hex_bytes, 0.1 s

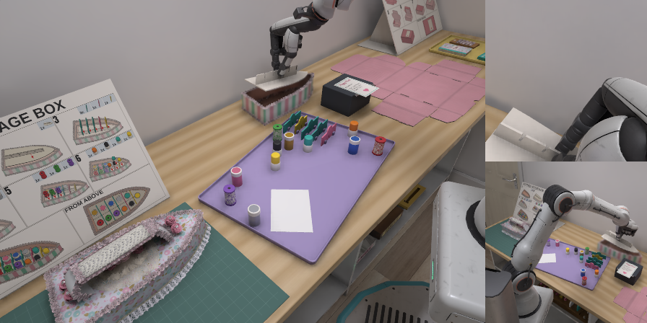R 90 442 986, -19 98 -3, -57 -8 82, 0, tips 21 55 176, 24 73 178, 9 64 89, -14 60 80, -31 59 73. Base. Camera 570, -3 64 77, 100 5 0

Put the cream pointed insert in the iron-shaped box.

7F47FD82080B80C81FFFF800800800800800800800800800800800800800800800800800800
